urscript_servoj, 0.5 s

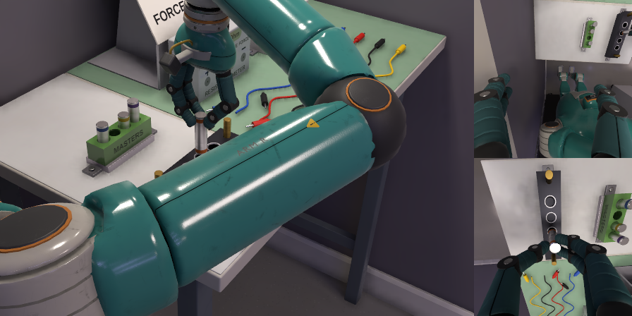R joints 108 50 -59 97 97 -102 -18, 496 -76 117, 1 5 -100, 0 100 5, 7, tips 0 -13 144, 12 11 146, -12 12 146. L joints 168 -11 101 97 -134 -115 29, 366 243 366, 0 0 -100, 0 -100 0, 126, tips 0 75 145, 12 -74 147, -12 -74 147. Torso joints 416. Camera -134 -535 612, 68 43 -59, 55 -83 3
servoj([1.8872, 0.8756, -1.0215, 1.6865, 1.6915, -1.7749, -0.3189]) # right
rq_move(240) # right
set_thumb([0.000, -0.013, 0.144]) # right
set_index([0.012, 0.011, 0.146]) # right
set_middle([-0.012, 0.012, 0.146]) # right
servoj([2.9355, -0.1843, 1.7552, 1.6911, -2.3333, -2.0097, 0.5127]) # left
rq_move(0) # left
set_thumb([0.000, 0.075, 0.145]) # left
set_index([0.012, -0.074, 0.147]) # left
set_middle([-0.012, -0.074, 0.147]) # left
set_torso([0.416])

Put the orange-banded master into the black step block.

servoj([1.8630, 0.8900, -1.0144, 1.7048, 1.6846, -1.7515, -0.3234]) # right
rq_move(255) # right
set_thumb([0.000, 0.000, 0.139]) # right
set_index([0.012, 0.001, 0.142]) # right
set_middle([-0.012, 0.002, 0.142]) # right
